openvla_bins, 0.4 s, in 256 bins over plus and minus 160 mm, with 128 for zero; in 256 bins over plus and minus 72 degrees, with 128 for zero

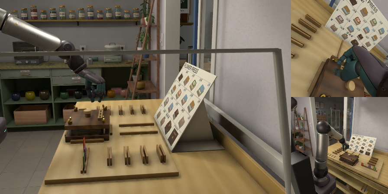R -208 10 1277, -1 98 22, 100 0 5, 4, tips 16 33 124, 16 61 125, 7 44 73, -10 40 65, -21 39 59. Base. Camera 427, -1 -97 -23

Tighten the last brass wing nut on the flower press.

138 131 131 128 125 127 27 128 128 127 128 128 128 128 128 129 128 128 128 128 128 128 128 128 128
